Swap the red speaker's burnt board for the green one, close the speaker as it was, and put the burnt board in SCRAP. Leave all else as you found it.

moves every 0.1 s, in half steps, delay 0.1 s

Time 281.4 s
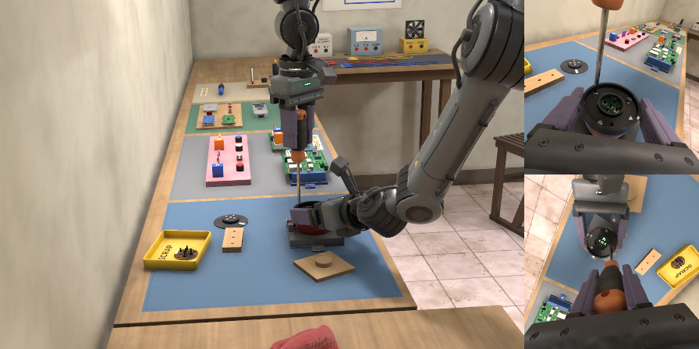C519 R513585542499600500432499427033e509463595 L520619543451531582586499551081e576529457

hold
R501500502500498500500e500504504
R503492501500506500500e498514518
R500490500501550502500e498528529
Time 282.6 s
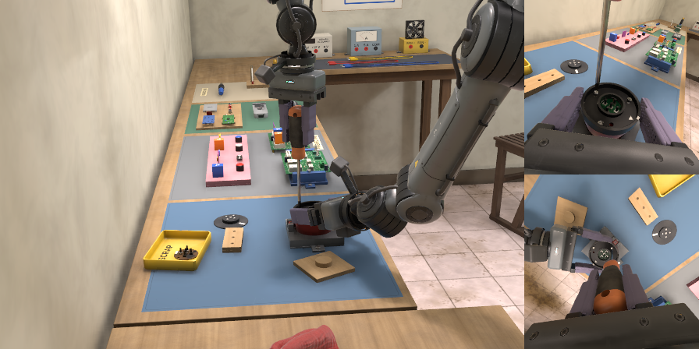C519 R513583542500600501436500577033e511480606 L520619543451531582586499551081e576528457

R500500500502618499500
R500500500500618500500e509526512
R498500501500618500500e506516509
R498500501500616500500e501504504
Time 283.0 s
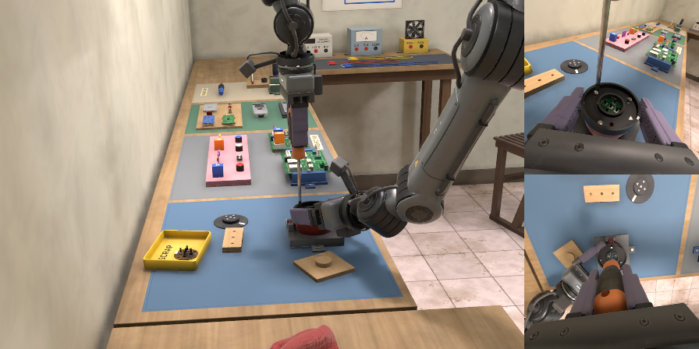C519 R513583542502600500521499598033e513486609 L520619543451531582586499551081e576528457

R500500500500618500500e499498503
R500500500500618500500e500502504
R500500500502618499500e502506506
R501500502502618499500e504510505
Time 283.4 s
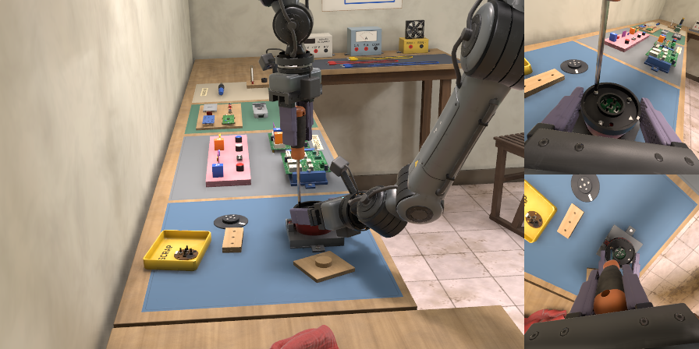C519 R513583542502600499589499545033e513487610 L520619543451531582586499551081e576529457

R500500500500618500500e502504506
R500500500500618500500e503506507
R500498500500618500500e503510507
R501500502500618500500e502508506
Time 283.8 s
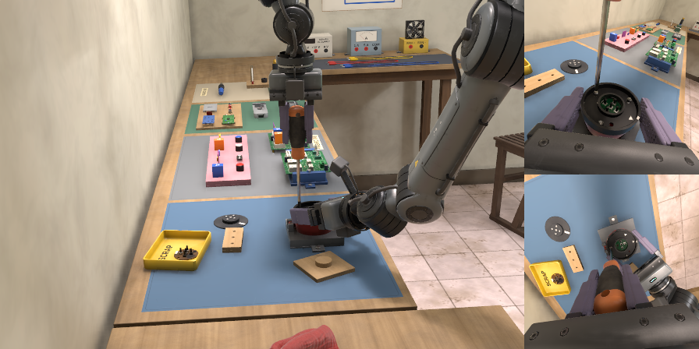C519 R513583542501600499591499459033e514489611 L520619543451531582586499551081e576529457

R501502502500610500500
R500508500500568500500
R502516499500516500500
R499512498500456500500e495488493
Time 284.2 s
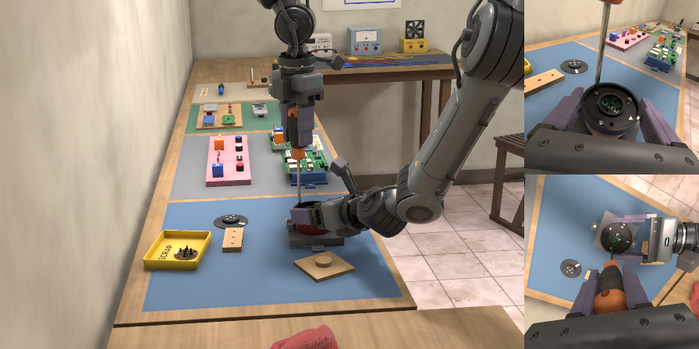C519 R513585542500600499559499419033e515492612 L520619543451531582586499551081e576529457

R500508500500410500500e487472490
R500508500498390501500e486466491
R502508499498386501500
R502508499500384500500
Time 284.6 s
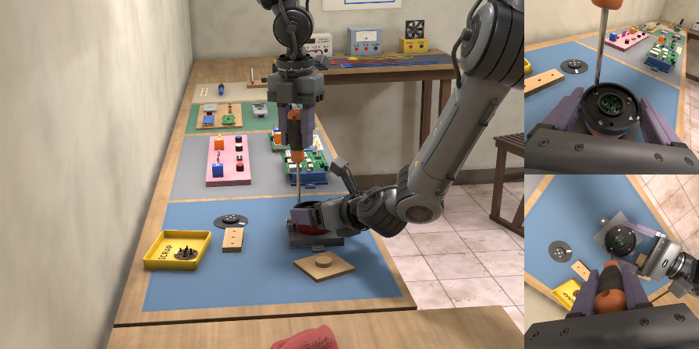C519 R513585542501600499596499471033e512484609 L520619543451531582586499551081e576528457

R502508499500384500500
R503508501498384501500
R503508501498384501500
R502508499500386500500
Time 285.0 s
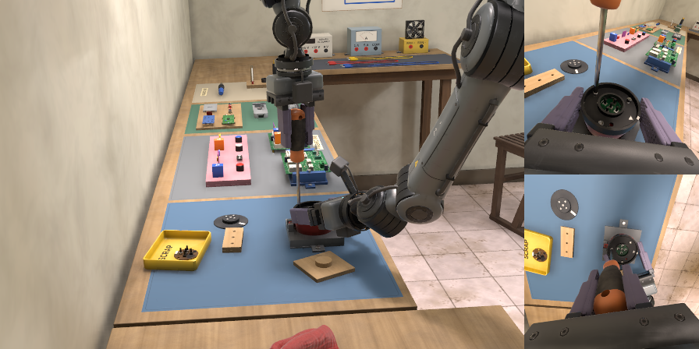C519 R513585542501600500584499554033e510478605 L520619543451531582586499551081e576528457

R502508499500386500500
R503508501500384500500
R503508501498384501500
R503508503498384501500e498476479
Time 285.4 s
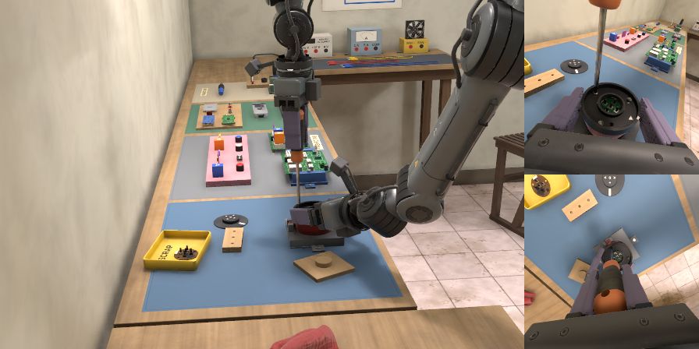C519 R513585542501600501515499599033e509470600 L520619543451531582586499551081e576529457

R503508501500384500500e500488485
R503508501500384500500e502500493
R503508503500384500500e501506497
R503508503498384501500e500506506
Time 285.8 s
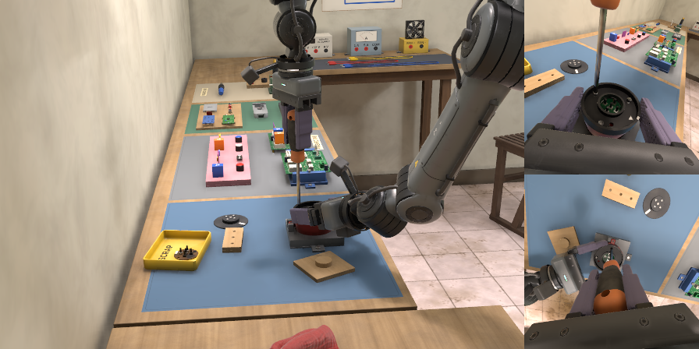C519 R513585541500600501435499576033e509468598 L520619543451531582586499551081e576529457

R501508504500386500500e500498500
R501508502500384500500e501504502
R501508502500384500500e501506502
R501508502498384501500e500504504
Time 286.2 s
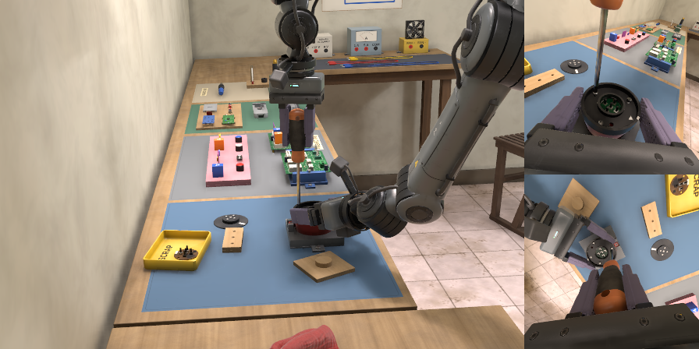C519 R513585542499600501400499501033e509468598 L520619543451531582586499551081e576528457

R501506502498392501500e499506509
R501498502500432500500
R501488502500474500500
R506482504500490500500
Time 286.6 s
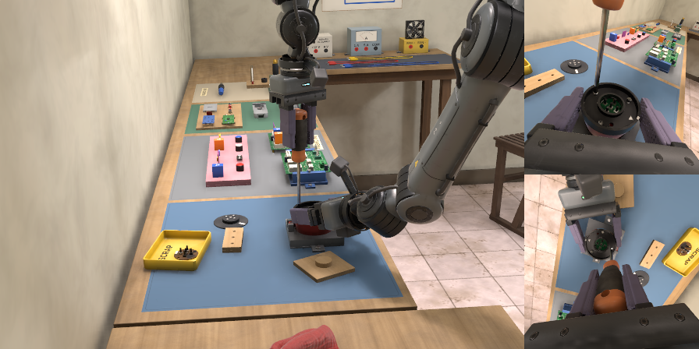C519 R513584542499600500418499443033e509467599 L520619543451531582586499551081e576529457

R516486509500488500500
R527492513500486500500
R533496519500486500500
R538498520500486500500
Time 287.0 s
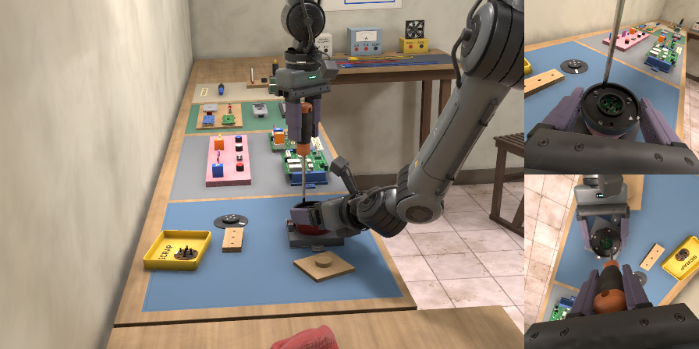C519 R517581544499600500423499436033e508465601 L520619543451531582586499551081e576528457

R537500518500486500500
R527502513500486500500
R514506508500488500500
R508504503
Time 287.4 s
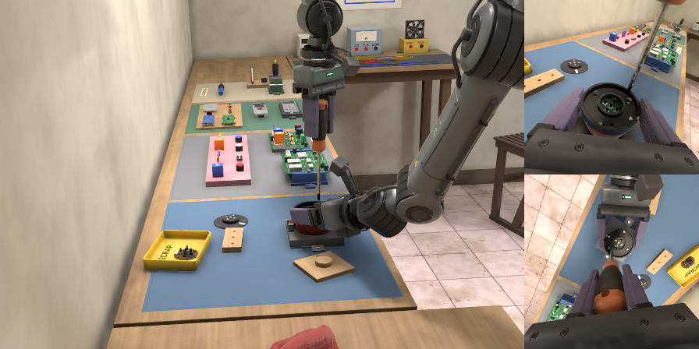C519 R524582548498600500431499428033e508465602 L520619543451531582586499551081e576528457

R503502501500498500500
hold
hold
R500512500
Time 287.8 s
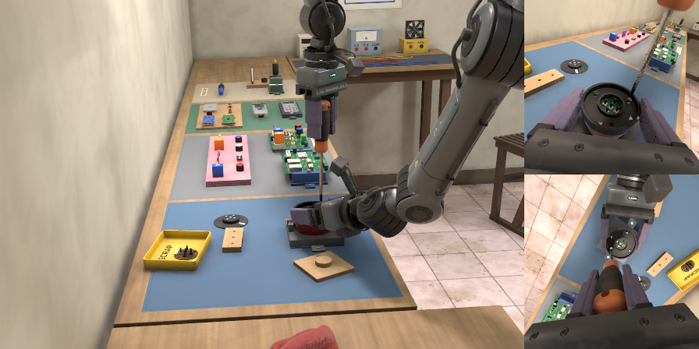C519 R524582548498600500432499427033e508465602 L520619543451531582586499551081e576528457

R500524500500508500500
R502518499500548500500
R499506498500594500500
R500506500500614500500
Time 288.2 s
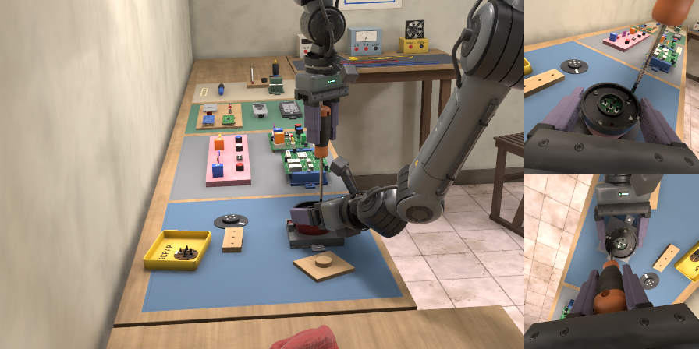C519 R524585548499600501406499465033e509470604 L520619543451531582586499551081e576528457

R500506500500618500500
R500506500500620500500
R500506500500620500500
R501506502498618501500
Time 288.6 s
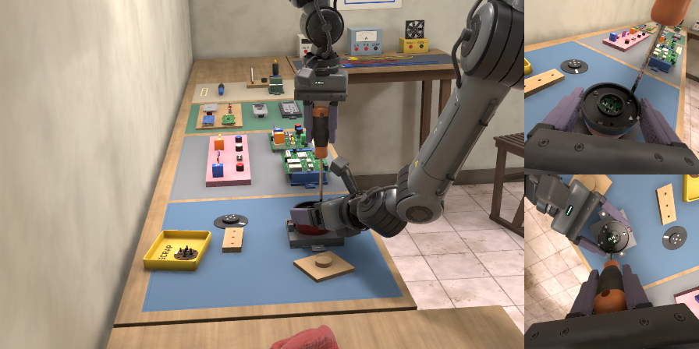C519 R524585548499600502409498542033e511480608 L520619543451531582586499551081e576528457

R501506502498618501500
R500506500499620498500
R500506500499620498500
R503506501500620500500e506514509
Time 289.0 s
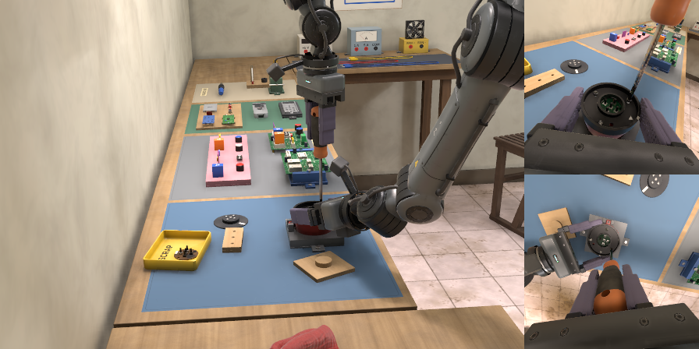C519 R524585548501600502476498597033e513488613 L520619543451531582586499551081e576528457

R503506501500618500500
R500506500499618498500e501504504
R503506501499620498500e502506510
R503506501499620498500e501502508
